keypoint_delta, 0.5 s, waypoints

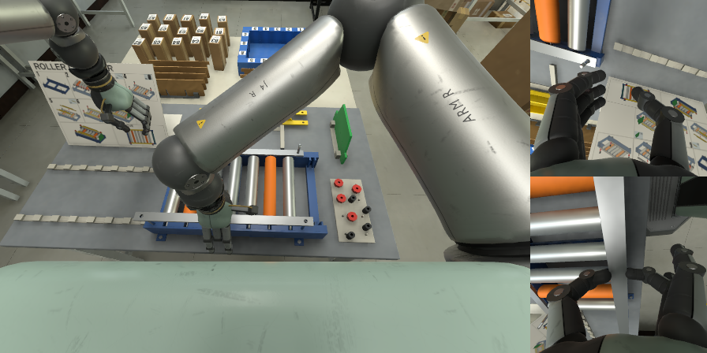R -110 544 177, 0 100 7, -3 7 -100, 18, tips 0 -19 128, 23 79 145, 0 17 130, -23 78 145. L -399 480 452, 0 100 0, -98 0 -18, 38, tips 0 29 145, 23 -27 147, 0 -27 147, -23 -27 146. Base. Head 0 60. Camera 679, 0 87 50, 100 0 0

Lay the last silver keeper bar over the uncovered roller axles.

R503509497497500493498500522t500511494i500500500m500481489r500500500 L500500500496500499505500501t500500500i500500500m500500500r500500500 B500500500
